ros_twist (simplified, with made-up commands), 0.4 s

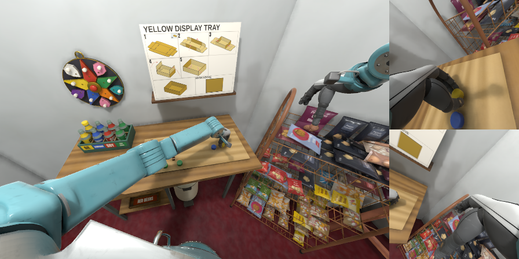R 565 -254 338, 0 0 -100, 100 0 0, 96, tips 15 -12 123, 21 106 124, 4 106 125. L 610 -5 33, 0 0 -100, -92 40 0, 21, tips 16 -30 124, 21 -67 125, 4 -65 125. Base. Camera 123 21 595, 69 19 -70, 26 -96 0

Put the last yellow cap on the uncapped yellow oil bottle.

right_twist: {linear: {x: 0.000, y: 0.000, z: 0.000}, angular: {x: 0.00, y: 0.00, z: 0.00}}
right_gripper: {position: 0.096}
right_thumb: {thumb_x: 0.000, thumb_y: 0.000, thumb_z: 0.000}
right_index: {index_x: 0.000, index_y: 0.000, index_z: 0.000}
right_middle: {middle_x: 0.000, middle_y: 0.000, middle_z: 0.000}
left_twist: {linear: {x: -0.044, y: 0.162, z: 0.098}, angular: {x: 0.00, y: -0.01, z: 0.20}}
left_gripper: {position: 0.006}
left_thumb: {thumb_x: 0.000, thumb_y: 0.000, thumb_z: 0.000}
left_index: {index_x: 0.000, index_y: 0.000, index_z: 0.000}
left_middle: {middle_x: 0.000, middle_y: 0.000, middle_z: 0.000}
cmd_vel: {linear: {x: 0.000, y: 0.000}, angular: {z: 0.000}}
